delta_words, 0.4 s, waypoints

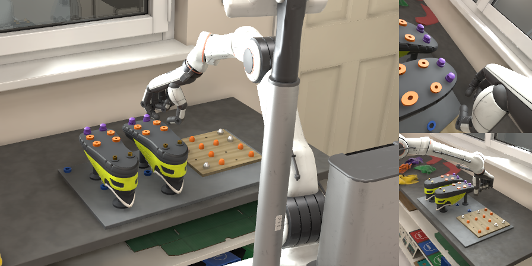R -77 862 1843, -1 100 0, -88 0 48, 12, tips 24 43 155, 25 91 156, 9 62 104, -14 57 93, -30 56 83. Base. Camera 981, 2 44 90, 100 -4 0

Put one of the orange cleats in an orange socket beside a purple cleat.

R right 42 down 77 away 47 tipaway 0 open 1t500500500i500500500m500500500r500500500l501500501
